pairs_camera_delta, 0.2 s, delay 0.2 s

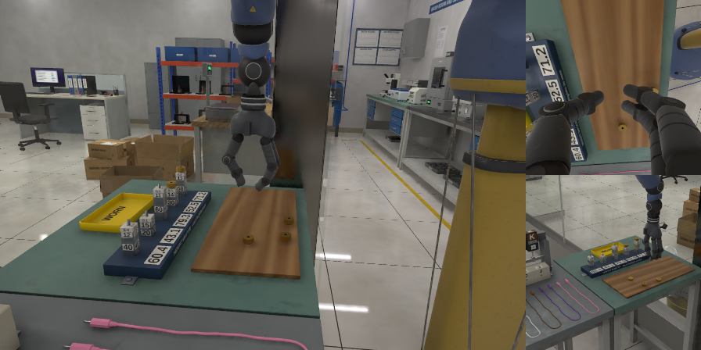R -30 12 822, -4 95 30, 97 11 -23, 30, tips 0 -27 176, 15 26 178, -15 25 178. Base. Camera 373, 3 -95 -31

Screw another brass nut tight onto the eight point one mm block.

position x=+70 y=+35 z=-24 rotation rx=+1.7 ry=-36.9 rz=-12.3 grip=+1 index index_x=+0 index_y=+0 index_z=+0 middle middle_x=+0 middle_y=+0 middle_z=+0 | base forward=+0 left=+0 turn_left=+0.0
